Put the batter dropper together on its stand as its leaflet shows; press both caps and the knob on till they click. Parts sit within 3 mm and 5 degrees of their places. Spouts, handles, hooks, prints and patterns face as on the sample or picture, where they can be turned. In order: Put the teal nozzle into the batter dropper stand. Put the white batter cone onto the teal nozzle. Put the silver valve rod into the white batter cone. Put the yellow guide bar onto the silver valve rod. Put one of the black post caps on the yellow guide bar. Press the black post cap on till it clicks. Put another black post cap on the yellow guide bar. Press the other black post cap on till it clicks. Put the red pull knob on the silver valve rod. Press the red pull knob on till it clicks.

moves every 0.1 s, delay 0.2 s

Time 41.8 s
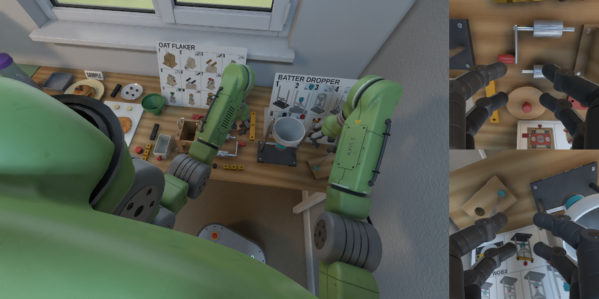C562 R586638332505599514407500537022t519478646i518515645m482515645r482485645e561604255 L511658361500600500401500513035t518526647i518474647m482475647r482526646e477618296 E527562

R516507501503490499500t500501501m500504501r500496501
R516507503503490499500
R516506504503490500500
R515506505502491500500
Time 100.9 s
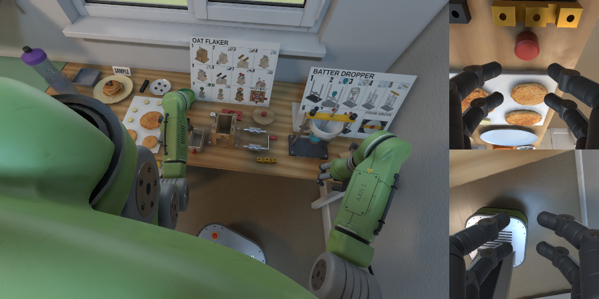C562 R592658306499600505593503463027t518478647i518521647m482521646r482479647e558610236 L437683367463593505487500401045t518531646i518469646m482469646r482531646e462637288 E527562

hold
hold
R499500499
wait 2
R500500499
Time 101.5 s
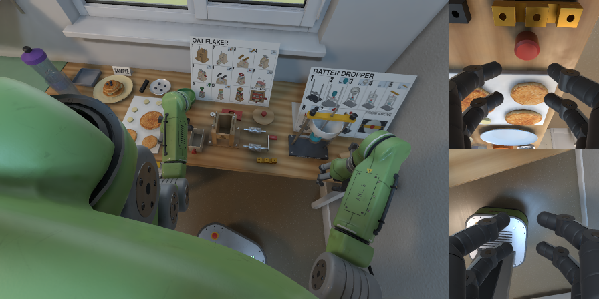C562 R592659306499600505593503463027t518478647i518521647m482521646r482479647e558610236 L437683367463593505487500401045t518531646i518469646m482469646r482531646e462637288 E527562

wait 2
L498507498
L496516497
L497520497
L499520498
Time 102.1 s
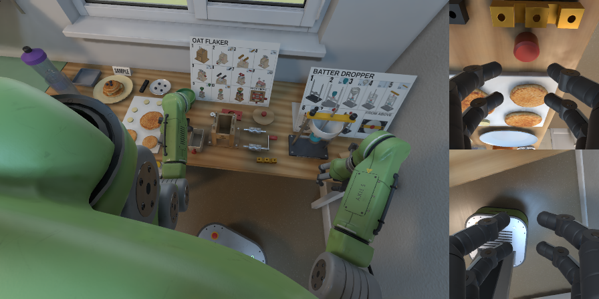C562 R592659306499600505593503463027t518478647i518521647m482521646r482479647e558610236 L436686367463593505487500401045t518531646i518469647m482469646r482531646e462637288 E527562

L499516499
L500511499
L500505499
hold
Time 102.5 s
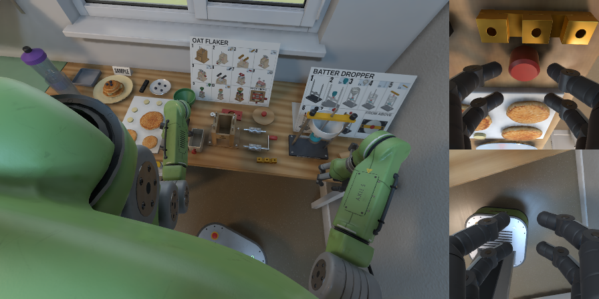C562 R592659306499600505593503463027t518478647i518521647m482521646r482479647e558610236 L435694366463593504487499401045t518531646i518469646m482469646r482531646e462638287 E527562

hold
hold
Lt500497500i500503500m500502500r500498500
Lt500492500i500508500m500508500r500492500
Lt500488500i500512500m500511500r500488500
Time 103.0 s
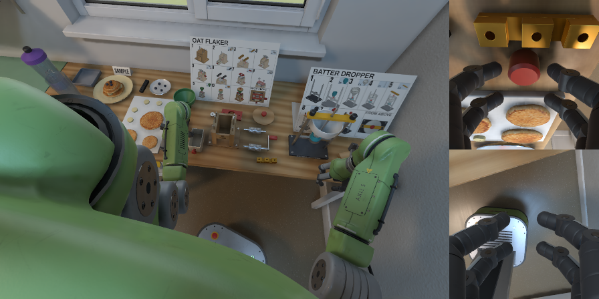C562 R592659306499600505593503463027t518478647i518521647m482521646r482479647e558610236 L435695366463593505487500401044t518530646i518470647m482469646r482531646e462638286 E527562

Lt500489500i500511500m500511500r500488500
Lt500498499i500504499m500503499r500497499
Lt500494497i500512496m500508497r500492497
Lt500487494i500520491m500515493r500485493
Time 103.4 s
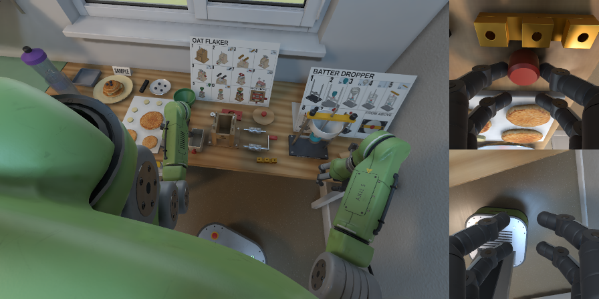C562 R592659306499600505593503463027t518478647i518521647m482521646r482479647e558610236 L435695366463593505487500401028t518521647i518477647m482480646r482519646e462638286 E527562

Lt500484494i500522491m500517493r500483493
Lt500483494i500523491m500514495r500486495
Lm500507498r500493498
Lt500483494
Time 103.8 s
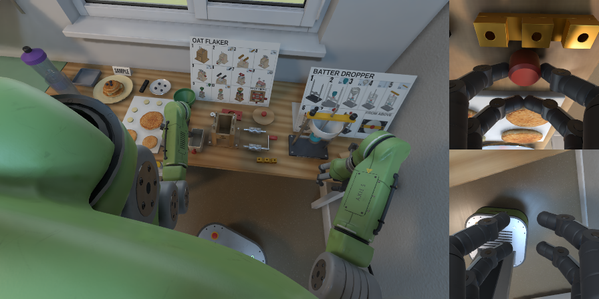C562 R592659306499600505593503463027t518478647i518521647m482521646r482479647e558610236 L435695366463593505487500401026t518521646i518479646m482494640r482506640e462638286 E527562

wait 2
L501488499500502500500
L503475500500505500500
L510463502500510500500
L518456503500516500500
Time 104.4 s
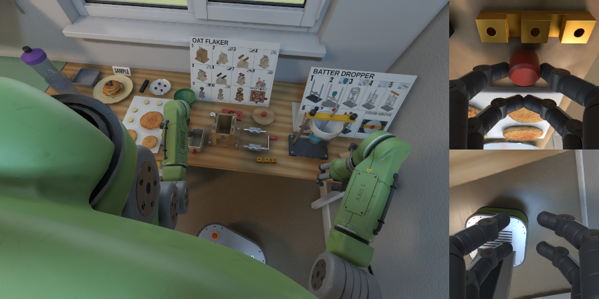C562 R592659306499600505593503463027t518478647i518521647m482521646r482479647e558610236 L436689367463593506483500401026t518521646i518479646m482494641r482506641e462638286 E527562

L527454505500519500500
L533456506500519500500
L537460507500519500500
L540463508500519500500
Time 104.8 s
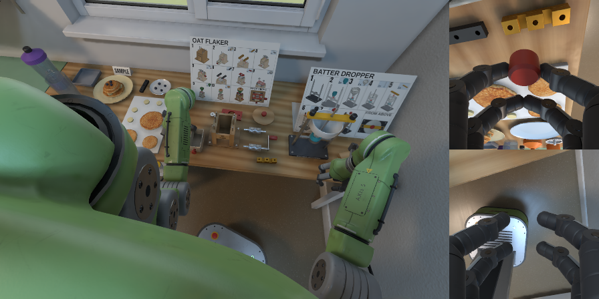C562 R592659306499600505593503463027t518478647i518521647m482521646r482479647e558610236 L447671369466593516458500409026t518521646i518479646m482494641r482506641e464637286 E527562

L542466508499519500500
L542467508499519500500
L544468507500519500500
L545470507500519499500
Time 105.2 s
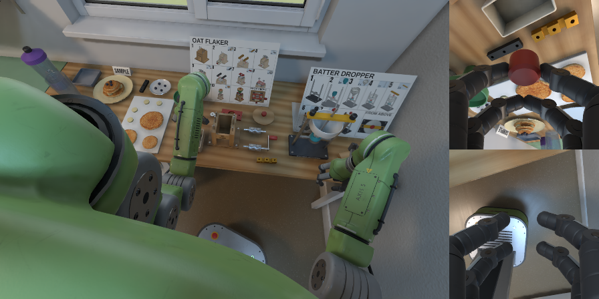C562 R592659306499600505593503463027t518478647i518521647m482521646r482479647e558610236 L465655373471593525434500425026t518521646i518479646m482494641r482506641e468633291 E527562

L546472507500519499500
L546473506500519500500
L547474506500519500500
L547474505500519499500
